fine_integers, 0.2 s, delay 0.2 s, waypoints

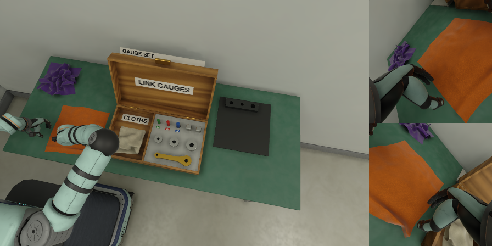R 405 -95 80, -31 0 -95, 95 1 -31, 44, tips 13 11 105, 18 68 105, 3 68 106. L 404 134 80, -31 0 -95, -95 0 31, 44, tips 13 -11 104, 18 -68 105, 3 -68 105. Base. Camera 196 -626 1107, 35 7 -93, 20 -98 0
40503,-9526,7986,-20462,-20581,3179,4405,1268,1101,10459,1766,6778,10529,332,6754,10561,40429,13437,8041,20520,-20505,-3222,4414,1261,-1096,10431,1802,-6781,10540,338,-6758,10526,0,0,0

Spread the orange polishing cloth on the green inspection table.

42582,-9721,8986,-22060,-22181,234,4413,1283,1079,10459,1763,6794,10531,336,6758,10557,42508,13243,9241,22100,-22076,-274,4371,1278,-1140,10429,1798,-6798,10541,342,-6762,10522,5,95,1
